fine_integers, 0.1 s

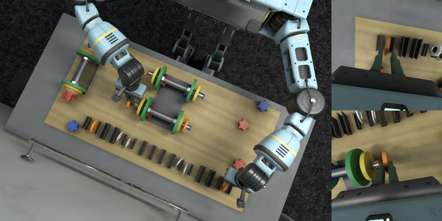R 568 -176 109, 34 0 -94, 0 -100 0, 11. L 717 340 105, 27 -2 -96, -8 -100 -1, 22. Base. Camera 664 36 1160, -10 -5 -99, -40 92 -1
56822,-17609,10921,30933,-52,5370,1068,71700,34008,10523,31050,-1188,4306,2168,0,0,0

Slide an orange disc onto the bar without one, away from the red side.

56832,-17501,10993,30895,-43,5462,0,71773,33951,10359,31049,-1188,4314,2168,-5,5,-3
